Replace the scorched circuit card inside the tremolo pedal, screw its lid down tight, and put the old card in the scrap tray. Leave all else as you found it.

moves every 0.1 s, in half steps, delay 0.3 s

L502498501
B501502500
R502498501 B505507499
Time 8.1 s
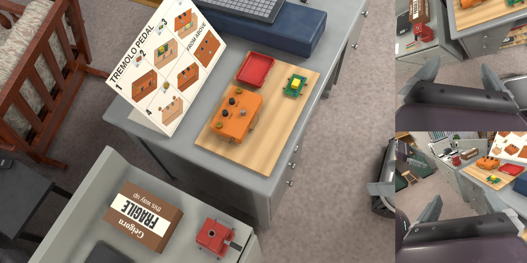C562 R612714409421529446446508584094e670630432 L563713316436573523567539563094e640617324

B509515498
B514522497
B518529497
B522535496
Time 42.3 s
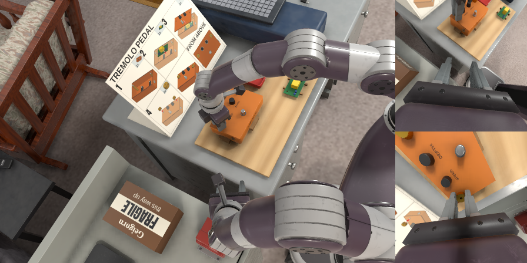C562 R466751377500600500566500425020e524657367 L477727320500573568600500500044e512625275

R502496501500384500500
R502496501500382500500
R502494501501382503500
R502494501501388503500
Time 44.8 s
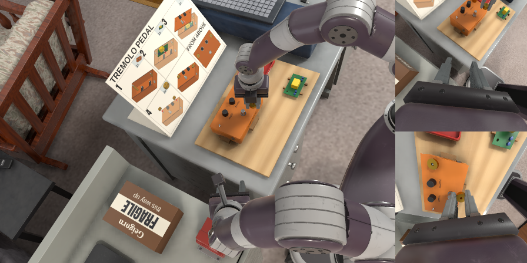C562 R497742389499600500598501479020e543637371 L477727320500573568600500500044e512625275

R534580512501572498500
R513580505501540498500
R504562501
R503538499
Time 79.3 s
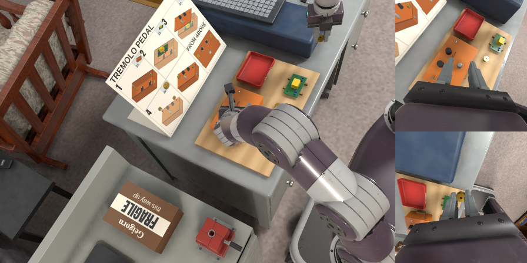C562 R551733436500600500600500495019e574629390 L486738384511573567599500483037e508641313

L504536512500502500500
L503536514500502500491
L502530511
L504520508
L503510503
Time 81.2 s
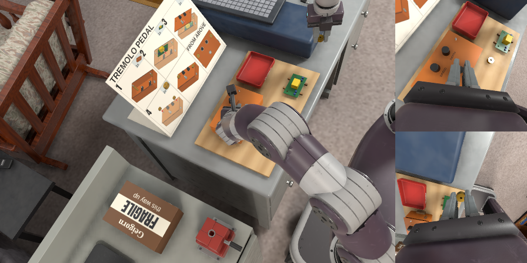C562 R551733436500600500600500495019e574629390 L487747389512573567598500482012e506648319

L509474486
L521478471
L537486450
L553494430
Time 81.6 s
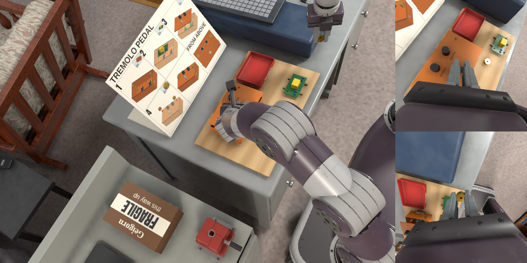C562 R551733436500600500600500495019e574629390 L487741388512573567598500482012e507644317

L560498422
L563500421
L560512424
L552528434
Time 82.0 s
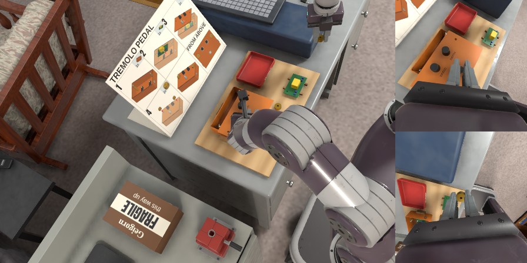C562 R551733436500600500600500495019e574629390 L496739377511573567599500483012e512638311

L532558458
L513580481e467558533
L502572494
L501552498
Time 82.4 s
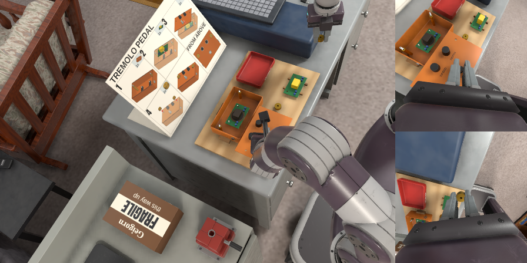C562 R551733436500600500600500495019e574629390 L507743362512573567598500483012e517635303

L501530496
L501514496
L501506496
hold
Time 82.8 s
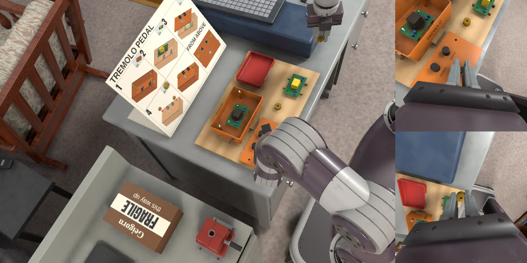C562 R550733436500600500600500495019e574629390 L508758361512573567598500482012e511647310

hold
L501498498500500500500
hold
R501496498
hold
L501498498500500500526
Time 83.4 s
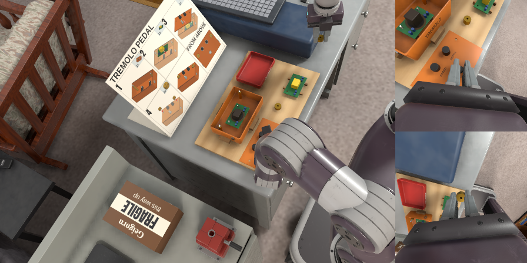C562 R551733436500600500600500495019e574629390 L508759361512573567598500483012e511649310

hold
hold
hold
L501492498502502501500
L500472494502504501500
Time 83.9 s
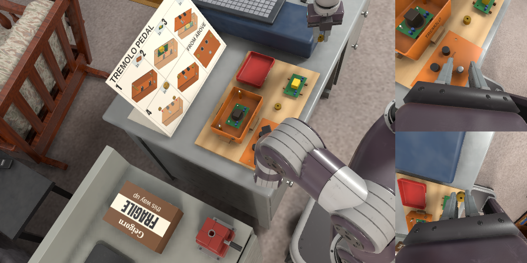C562 R551733436500600500600500495019e574629390 L508759361512573567598500483038e511649310

L498448495502508501500
L489428502502516501500
L474430520503520499500
L453458547503520499500
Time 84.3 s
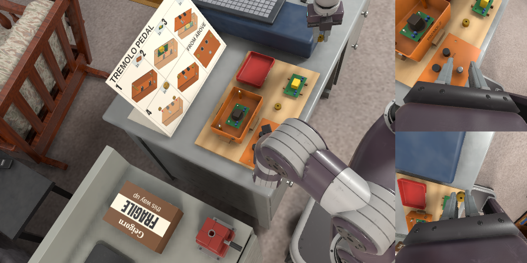C562 R550733436500600500600500495019e574629390 L508755360513573567598500480038e511646309

L437484569503518499500
L430494575503516499500
L430496575503516499500
L434496572503516499500
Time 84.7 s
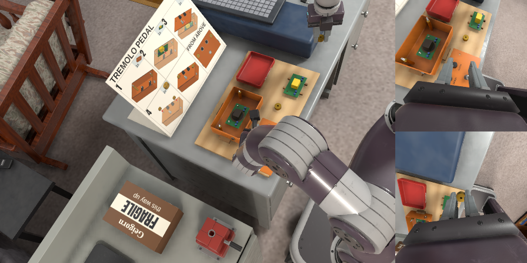C562 R551733436500600500600500495019e574629390 L500743368523571566594500467038e510639307

L441502562504514499503
L462512541504512501500
L480516520504508501500
L494510506
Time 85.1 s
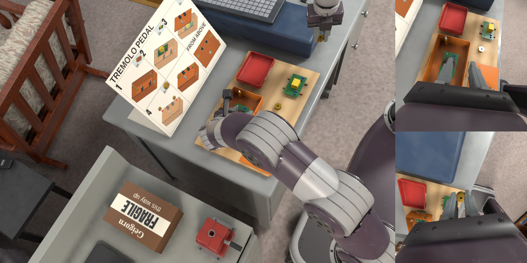C562 R550733436500600500600500495019e574629390 L486743385533570563589499455038e500648315

hold
L501498498
hold
hold
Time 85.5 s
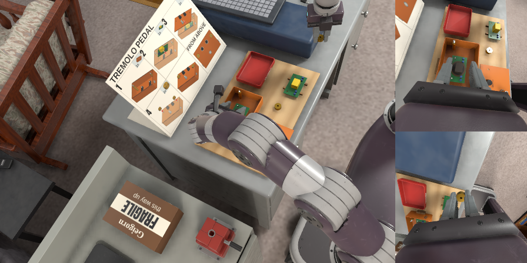C562 R551733436500600500600500495019e574629390 L481746389536570562587500450041e496656319

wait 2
L503512503
L504528506500502500497
L504536508
L504534508500500500496
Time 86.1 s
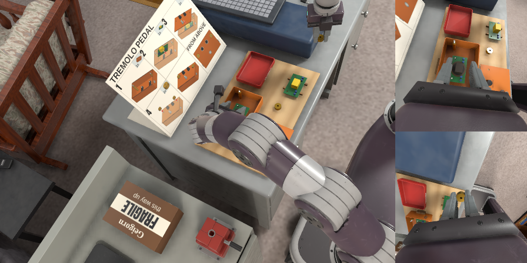C562 R551733436500600500600500495019e574629390 L481746389535569563587500451041e496656319

L504528506
L504522501
L503512499
hold
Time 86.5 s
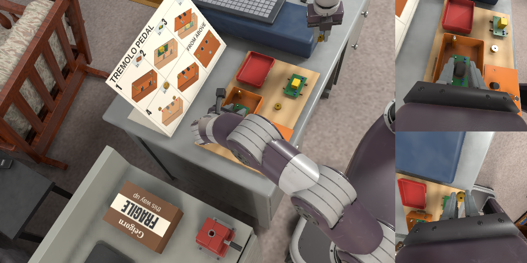C562 R550733436500600500600500495019e574629390 L482754391536570562586500450034e495662321

hold
L501498498500500500466
hold
hold
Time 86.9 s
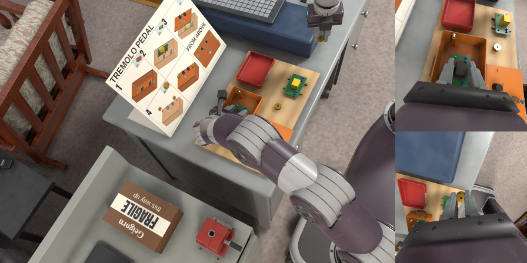C562 R551733436500600500600500495019e574629390 L483757392536570562587500450034e494665322

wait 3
L501488498
L501478498
L501466496
L501458496
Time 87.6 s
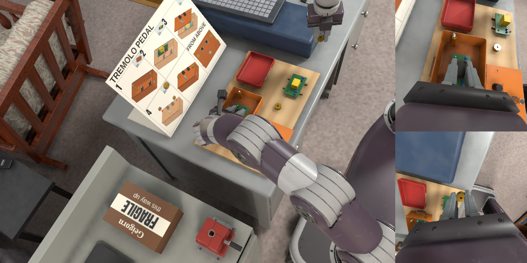C562 R551733436500600500600500495019e574629390 L483757392536570562587500450021e494665322

L501452498
L502450505
L516456533500496500500
L527468565500490500500
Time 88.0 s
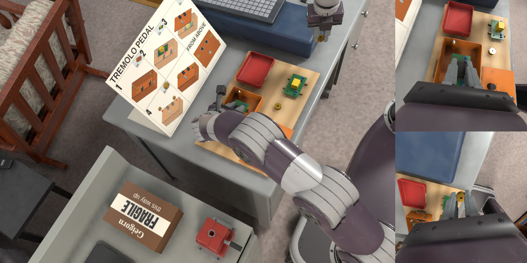C562 R551733436500600500600500495019e574629390 L483749392536570562587500450021e496660321

L537482586502488501500
L539492593502486501500
L538498595502486501500
L538496595502486501500
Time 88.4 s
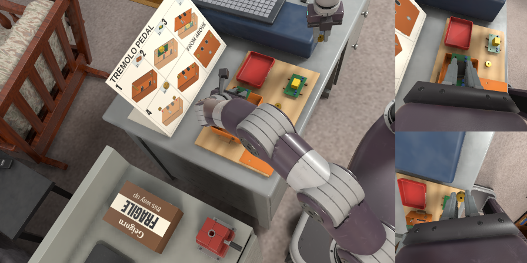C562 R551733436500600500600500495019e574629390 L487741402533570563589500454021e500655323

L539496593503486499500
L538500588503486499500
L529518568504488501500
L519536543504492501500
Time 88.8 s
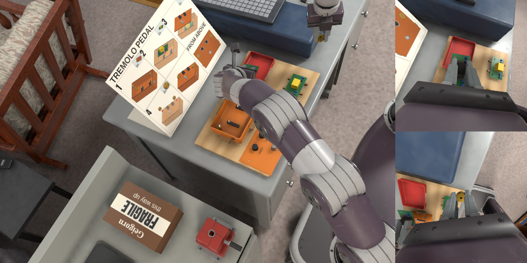C562 R550733436500600500600500495019e574629390 L495741423527570566593499463021e508661333

L508542520
L501538504
L499522497
L499506496
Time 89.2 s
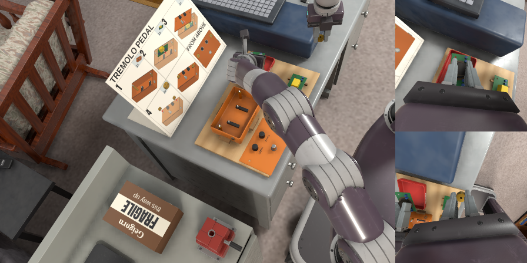C562 R551733436500600500600500495019e574629390 L501747436523570568595499469021e513671341

hold
hold
L501498498
hold
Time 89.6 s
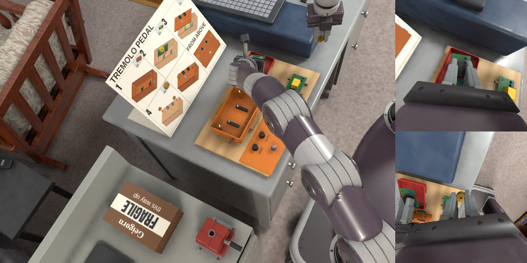C562 R551733436500600500600500495019e574629390 L500751436522569569595500469021e513675342

hold
hold
L489504502
L480512508
L485524505
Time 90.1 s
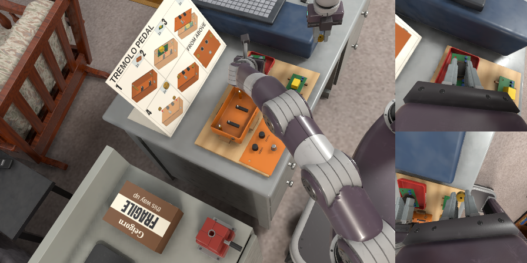C562 R551733436500600500600500495019e574629390 L500751436522569568595500469021e513676342

L494532500
L499526497
L504528495
L504524495
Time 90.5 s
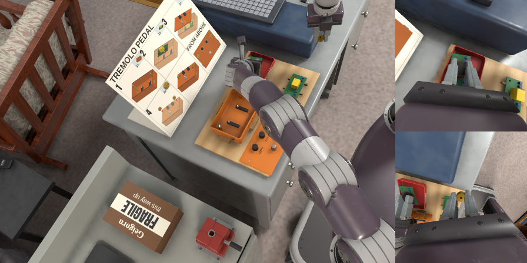C562 R550733436500600500600500495019e574629390 L497755438523569569595500469021e511681342

hold
L501518496
L501516496494498500500
hold
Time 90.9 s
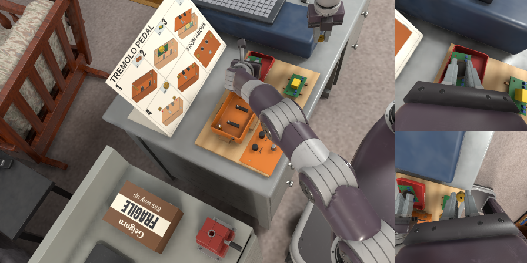C562 R551733436500600500600500495019e574629390 L497757438523568570595501468021e511685342

hold
hold
L503504497491498501500
L506496494487496502500
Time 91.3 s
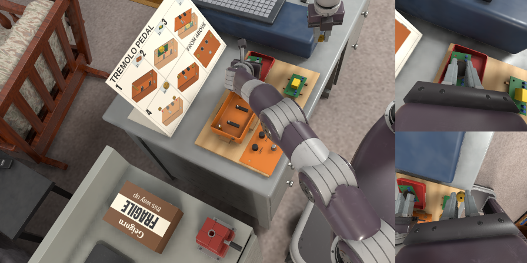C562 R551733436500600500600500495019e574629390 L498757438523568569595501468021e511685343

L515494493482498504500
L517498487475498504500
L512506490482498504500
L506510494
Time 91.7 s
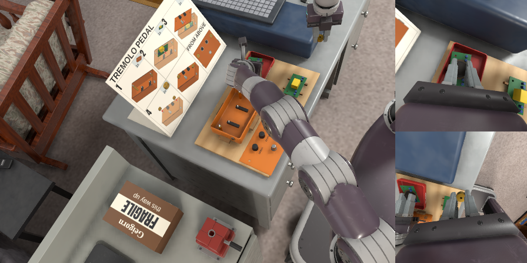C562 R550734436500600500600500495019e574629390 L498758437521573565595499470021e512684343

L503506497
hold
hold
hold
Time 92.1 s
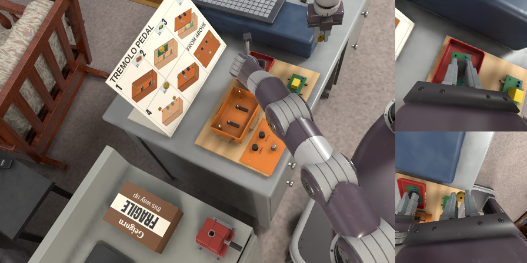C562 R551733436500600500600500495019e574629390 L501759436519580557596498471021e514684345

hold
L501498498500500500517
hold
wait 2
L499494496
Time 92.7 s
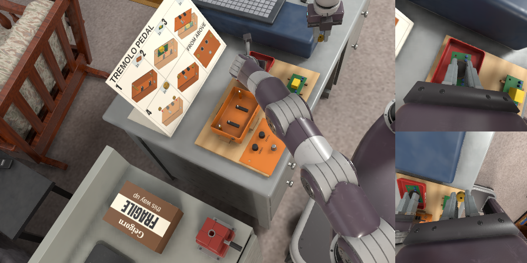C562 R551733436500600500600500495019e574629390 L501759436519580557596498470033e514684345

L500472494503502499500
L505450487505506498500
L525436471509512499500
L552440455510516497500
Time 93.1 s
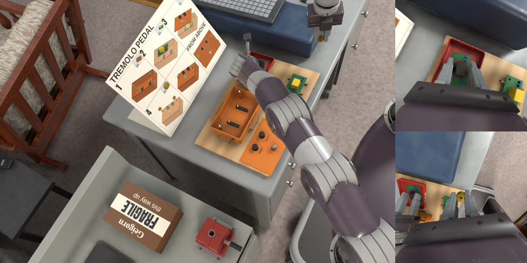C562 R551733436500600500600500495019e574629390 L501759436519580557595498470038e514684345

L577460445510516497500
L591486437510516497500
L596498435508514496500
L590500439508514496503
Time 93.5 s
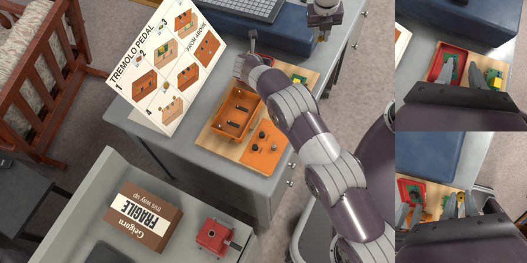C562 R551733436500600500600500495019e574629390 L508746429526575560592499462038e515668341

L570504453506512496500
L548508468505510498500
L526508482
hold
